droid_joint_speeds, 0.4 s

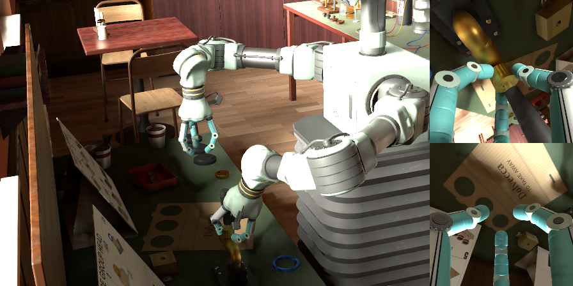R joints 92 41 -81 112 -128 123 118, 456 -185 230, 0 0 -100, -2 100 0, 36, tips 0 -26 146, 22 13 147, -22 13 146. L joints 94 45 -113 126 -131 54 79, 451 105 120, 27 -41 -87, 96 11 25, 27, tips 0 22 146, 17 -10 145, -19 -11 146. Torso joints 385. Base. Camera 787 1545 952, -20 -91 -37, -97 24 -7

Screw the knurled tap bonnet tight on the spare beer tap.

[-0.01, 0.00, 0.01, 0.00, -0.01, 0.01, 0.00, 0.75, 0.000, 0.000, 0.000, 0.000, 0.000, 0.000, 0.000, 0.000, 0.000, 0.09, -0.09, -0.10, -0.51, 1.41, -0.09, -2.23, 0.92, 0.000, -0.004, -0.004, -0.005, 0.002, -0.004, 0.007, 0.005, -0.005, 0.001, 0.000, 0.000, 0.000]
